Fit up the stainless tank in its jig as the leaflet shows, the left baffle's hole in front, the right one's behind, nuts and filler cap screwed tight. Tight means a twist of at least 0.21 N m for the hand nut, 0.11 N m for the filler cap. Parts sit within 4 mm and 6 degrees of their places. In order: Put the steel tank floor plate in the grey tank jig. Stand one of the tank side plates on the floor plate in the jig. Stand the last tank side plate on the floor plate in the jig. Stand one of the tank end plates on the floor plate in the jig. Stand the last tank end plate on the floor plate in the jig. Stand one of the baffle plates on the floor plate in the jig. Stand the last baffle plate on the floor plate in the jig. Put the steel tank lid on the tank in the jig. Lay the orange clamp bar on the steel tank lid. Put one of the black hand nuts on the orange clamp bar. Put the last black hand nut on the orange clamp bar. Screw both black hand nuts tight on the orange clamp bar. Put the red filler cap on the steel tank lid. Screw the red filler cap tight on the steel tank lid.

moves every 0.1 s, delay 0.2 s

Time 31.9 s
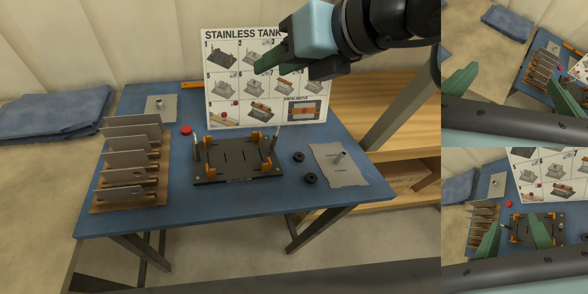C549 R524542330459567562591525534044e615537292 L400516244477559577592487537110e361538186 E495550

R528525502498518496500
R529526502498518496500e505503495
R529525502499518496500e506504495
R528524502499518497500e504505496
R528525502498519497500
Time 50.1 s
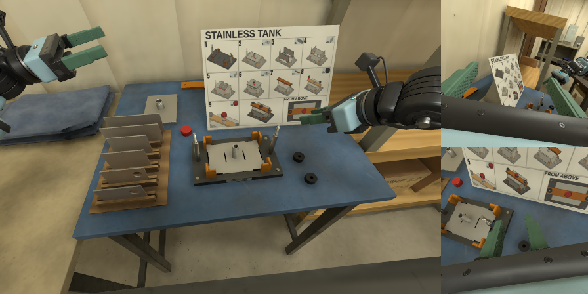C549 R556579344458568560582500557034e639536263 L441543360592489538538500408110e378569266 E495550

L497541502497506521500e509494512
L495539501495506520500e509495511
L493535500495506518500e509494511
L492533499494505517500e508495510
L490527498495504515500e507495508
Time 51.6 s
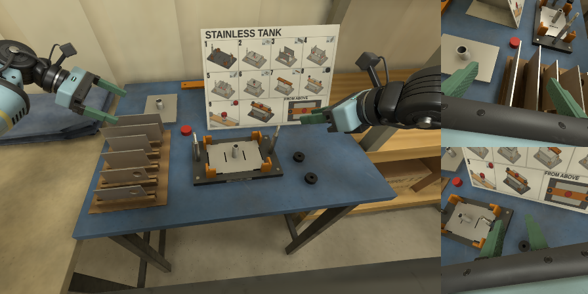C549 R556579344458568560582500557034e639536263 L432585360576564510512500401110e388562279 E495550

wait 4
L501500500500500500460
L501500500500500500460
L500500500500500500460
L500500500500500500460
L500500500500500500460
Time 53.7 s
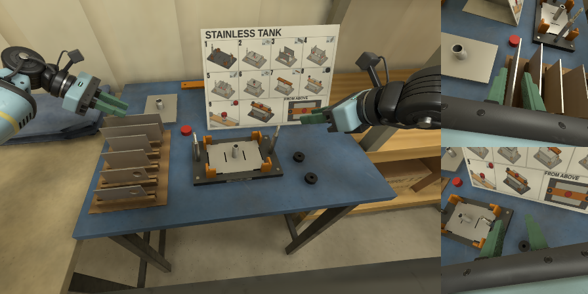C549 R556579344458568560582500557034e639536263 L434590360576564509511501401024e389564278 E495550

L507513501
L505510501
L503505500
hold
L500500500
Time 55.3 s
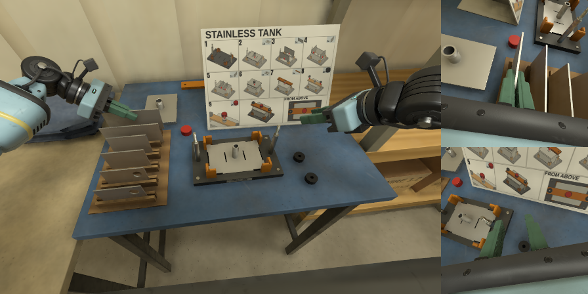C549 R556579344458568560582500557034e639536263 L439593361576564509511501401003e391567279 E495550

L542486508
L552494510
L554496509
L554497506
L554497501
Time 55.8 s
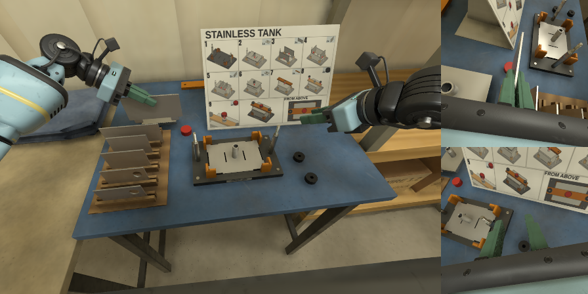C549 R556579344458568560582500557034e639536263 L458584364576564509511500401003e397563284 E495550

L554498496
L554498491
L552498486
L550498482499500499500
L546498480
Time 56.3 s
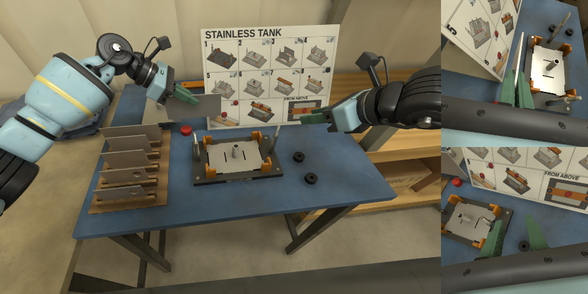C549 R556579344458568560582500557034e639536263 L488583362576564509511501401003e409564290 E495550

L543499480
L535501483
L526504487
L514509493
L506513497
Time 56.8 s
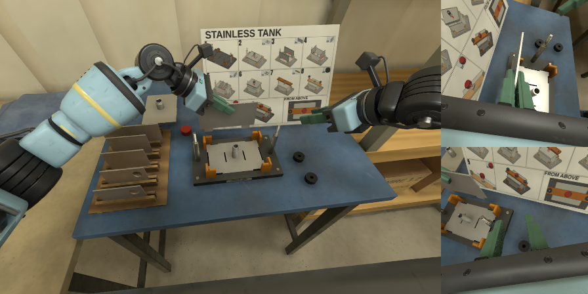C549 R556579344458568560582500557034e639536263 L510583352577564509511500401003e417566292 E495550

L501509499
hold
L499499501501499500500
hold
L499499501
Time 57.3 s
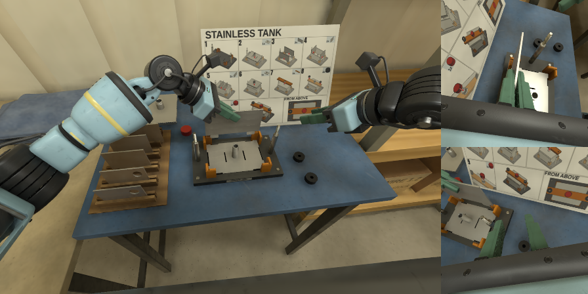C549 R556579344458568560582500557034e639536263 L513587351577564509511500401003e419569292 E495550

hold
L499501500501500500500
L499503500
L499505500
L499506500
L499505500
L500505500
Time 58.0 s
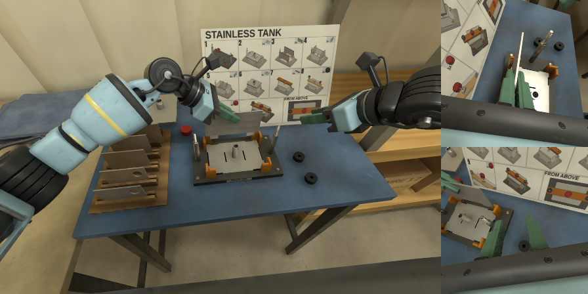C549 R556579344458568560582500557034e639536263 L513588351577564509511500401003e418570291 E495550

L500505500
L500506500501500501500
L500505501
L500505501
L499505501
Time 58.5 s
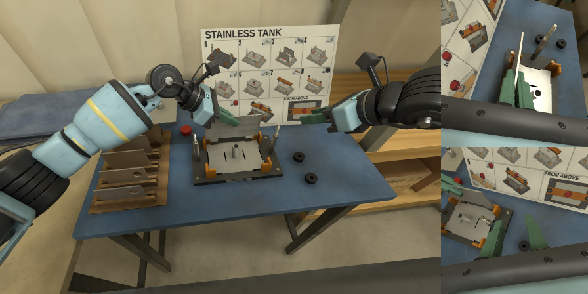C549 R556579344458568560582500557034e639536263 L513592350577564509511501401003e418571291 E495550

L499505501
L499505501
L499506501
L499506501
L499506501
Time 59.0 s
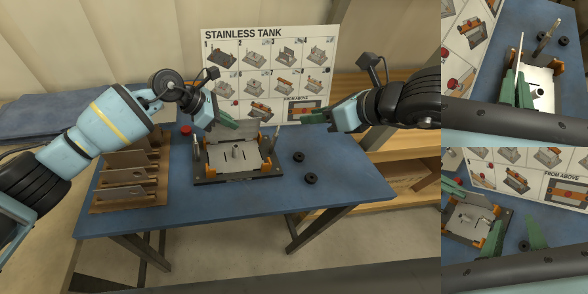C549 R556579344458568560582500557034e639536263 L513594351576564509511501401003e418572290 E495550

L499505501
L499505501
L499503501
hold
hold
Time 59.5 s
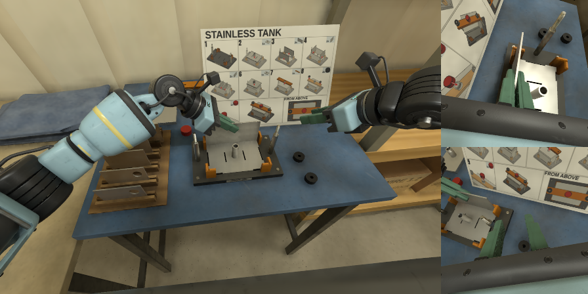C549 R556579344458568560582500557034e639536263 L513598351577564509511501401003e419574290 E495550

L499501501500500500514
L499501501500500500510
hold
hold
hold
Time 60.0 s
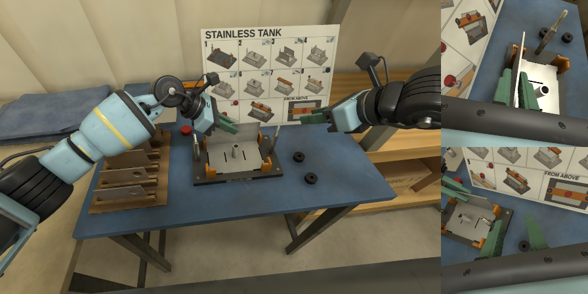C549 R556579344458568560582500557034e639536263 L513598351577564509511501401013e419574290 E495550

hold
L497492499
L493484499500500500511
L487476499
L480474498
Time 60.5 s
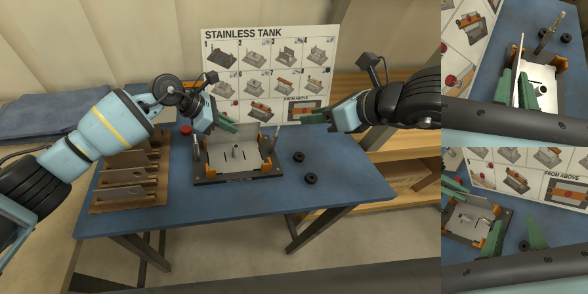C549 R556579344458568560582500557034e639536263 L512596351577564509511501401014e418574290 E495550

L467479498
L455487498
L448494498500500500500
L447496498
L447497498
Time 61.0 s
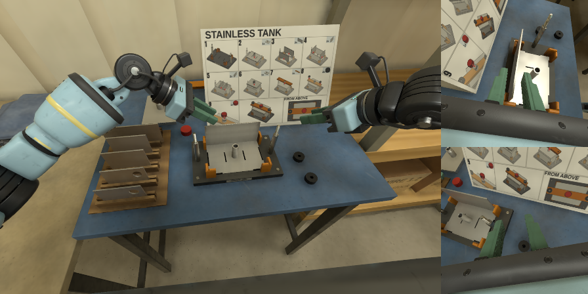C549 R556579344458568560582500557034e639536263 L495586350576564510512501401024e407569287 E495550

L447496498500500501500
L447497498
L447497498
L447497498
L448496498
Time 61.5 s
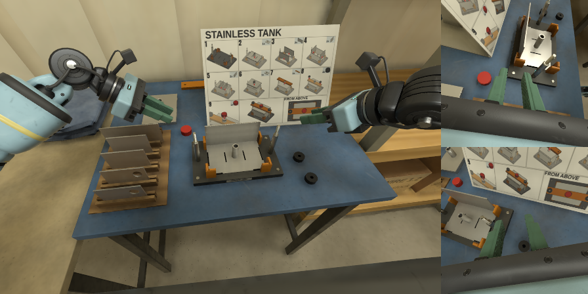C549 R556579344458568560582500557034e639536263 L466584349576565510512501401024e390568278 E495550

L449497498
L451497498
L459500498499501501500
L469503499
L485508500
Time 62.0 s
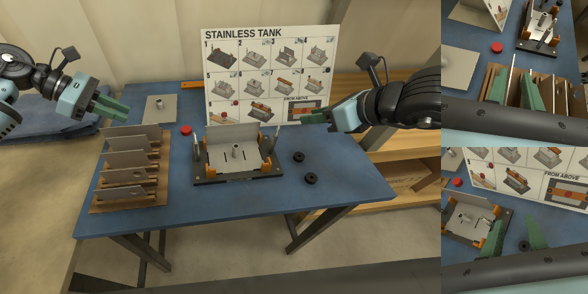C549 R556579344458568560582500557034e639536263 L439582348576565510512501401024e380566270 E495550

L499511501
L503509501
hold
hold
hold
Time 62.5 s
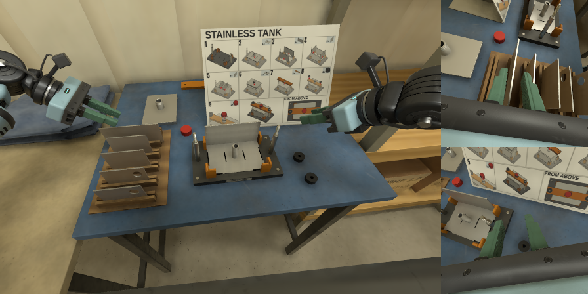C549 R556579344458568560582500557034e639536263 L433586348575565508511500401024e379566268 E495550

L504505501
L507510501
L509514501
L509515502
L510517502
L509516501
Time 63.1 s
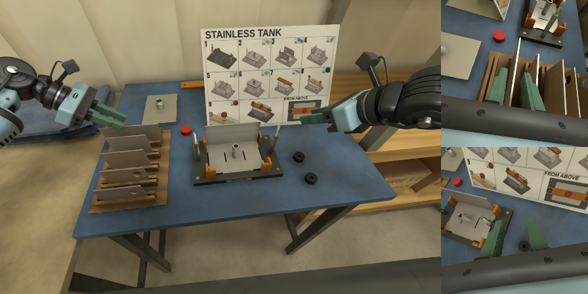C549 R556579344458568560582500557034e639536263 L436590348575565508511500401024e380568269 E495550

L508513500
L506510501
hold
hold
L500500500500500500476
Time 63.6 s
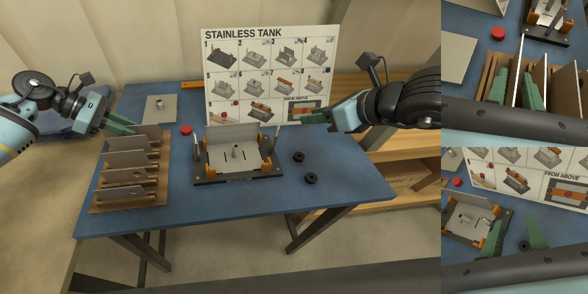C549 R556579344458568560582500557034e639536263 L441597349575565508511500401024e382571269 E495550

hold
hold
hold
hold
hold
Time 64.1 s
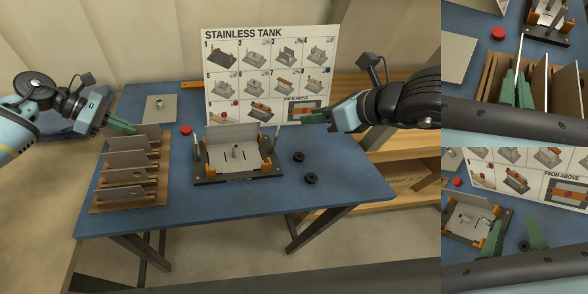C549 R556579344458568560582500557034e639536263 L441597349575565509511501401003e382571269 E495550

L500492499
L500482499
L500470499
L502464499
L508457497
L516454495
L527459492
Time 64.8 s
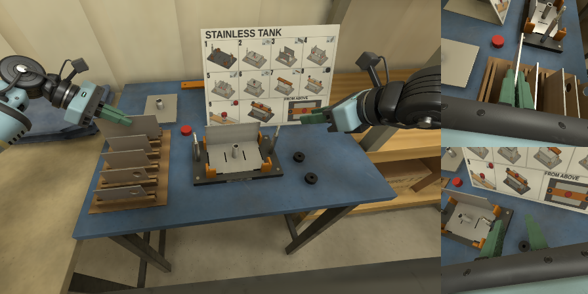C549 R556579344458568560582500557034e639536263 L441587349575565509511500401003e382567270 E495550

L538468488
L545477485
L548483484
L548486484e510495510
L549487484
